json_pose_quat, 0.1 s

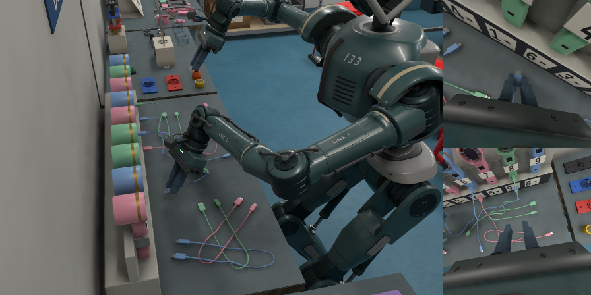R 436 -349 220, 52 0 -86, 0 -100 0, 23. L 569 32 46, 49 16 -86, 31 -95 0, 16. Base. Camera 627 926 791, -17 -80 -57, -98 22 -1
{"right": {"position": [0.436, -0.349, 0.220], "rotation": [0.001, -0.963, -0.001, -0.268], "gripper": 0.023}, "left": {"position": [0.569, 0.032, 0.046], "rotation": [0.043, -0.952, -0.149, -0.263], "gripper": 0.016}, "base": [0.000, 0.000, 0.000]}

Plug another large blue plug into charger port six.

{"left": {"position": [0.576, 0.012, 0.046], "rotation": [0.011, -0.963, -0.050, -0.265], "gripper": 0.000}}
